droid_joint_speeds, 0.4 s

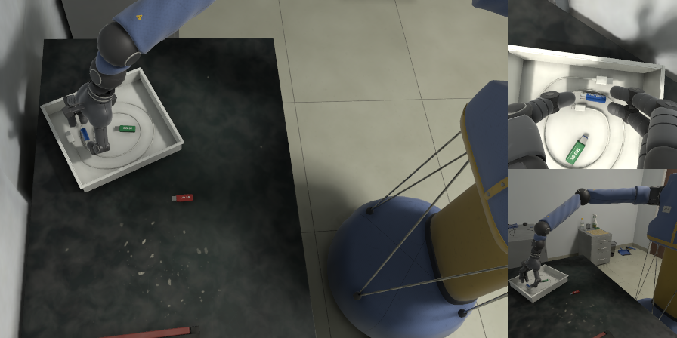R joints 90 28 -118 63 -46 2 -167, 1061 -268 735, 35 8 -94, 44 -89 9, 53, tips 0 -39 163, 15 37 164, -15 37 165. Torso joints 658. Camera 836 400 1960, -15 -40 -90, -99 10 12

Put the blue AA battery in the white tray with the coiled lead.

[0.12, 0.05, 0.02, 0.10, -0.10, 0.02, 0.03, 0.47, 0.000, -0.038, 0.032, 0.000, 0.042, 0.035, 0.000, 0.040, 0.031, 0.000]
